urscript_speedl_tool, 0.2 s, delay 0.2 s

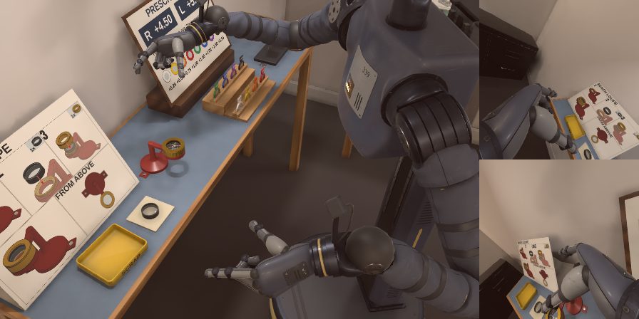R -207 640 1007, -19 40 -90, -98 -2 20, 96, tips 15 -12 123, 24 105 124, 6 106 125, -10 40 67, -21 39 59. L -11 640 453, -72 32 62, 62 -9 78, 72, tips 15 12 123, 16 -105 124, 6 -44 75, -10 -40 67, -21 -39 59. Base. Camera 1702, 0 69 73, 100 0 0

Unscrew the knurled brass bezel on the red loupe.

speedl(in_tool([-0.018, 0.027, 0.065, -0.05, -0.45, 0.12]), a=5) # right
rq_move(33) # right
set_thumb([0.000, 0.048, 0.003]) # right
set_index([0.000, -0.026, 0.004]) # right
set_middle([0.000, -0.053, 0.000]) # right
set_ring([0.000, 0.000, 0.000]) # right
set_little([0.000, 0.000, 0.000]) # right
speedl(in_tool([0.012, -0.023, 0.138, -0.01, -0.16, 0.06]), a=5) # left
rq_move(105) # left
set_thumb([0.000, -0.048, 0.003]) # left
set_index([0.000, 0.049, 0.003]) # left
set_middle([0.000, 0.000, 0.000]) # left
set_ring([0.000, 0.000, 0.000]) # left
set_little([0.000, 0.000, 0.000]) # left
set_base([0.000, 0.000, 0.00])
